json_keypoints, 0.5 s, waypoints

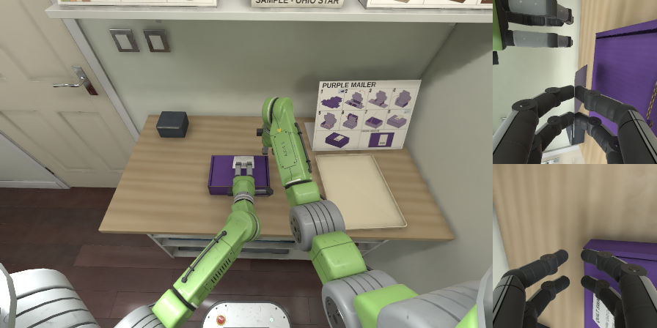R 677 -86 146, 35 0 -94, -94 1 -35, 14, tips 18 -15 147, 18 15 147, -18 15 147, -18 -15 147. L 569 9 149, 96 0 -28, -28 -1 -96, 0, tips 19 5 145, 18 -6 146, -18 -6 146, -18 5 145. Base. Head 0 53. Camera 117 0 779, 60 0 -80, 0 -100 0
{"right": {"points": [635.2, -86.2, 258.7, 693.3, -86.1, 152.3, 661.3, -85.9, 140.3], "thumb": [18.4, -14.9, 146.6], "index": [18.4, 15.2, 146.7], "middle": [-18.4, 15.0, 146.7], "ring": [-18.4, -14.7, 146.7]}, "left": {"points": [453.6, 8.5, 183.3, 565.8, 8.8, 139.7, 571.5, 8.9, 158.8], "thumb": [18.6, 5.0, 145.4], "index": [18.4, -6.1, 145.8], "middle": [-18.4, -5.8, 145.7], "ring": [-18.4, 5.3, 145.3]}, "base": [0.0, 0.0, 0.000], "head": [0.001, 0.923]}

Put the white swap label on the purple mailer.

{"right": {"points": [630.8, -86.0, 261.5, 689.5, -85.8, 155.4, 657.3, -85.6, 143.2], "thumb": [18.4, -15.5, 146.4], "index": [18.4, 15.5, 146.8], "middle": [-18.4, 15.3, 146.8], "ring": [-18.4, -15.0, 146.8]}, "left": {"points": [449.2, 8.6, 184.6, 561.7, 8.9, 141.7, 567.3, 9.0, 160.9], "thumb": [18.6, -6.4, 139.1], "index": [18.4, 11.5, 136.5], "middle": [-18.4, 11.1, 137.5], "ring": [-18.4, -10.4, 136.9]}, "base": [-1.6, 0.0, 0.000]}
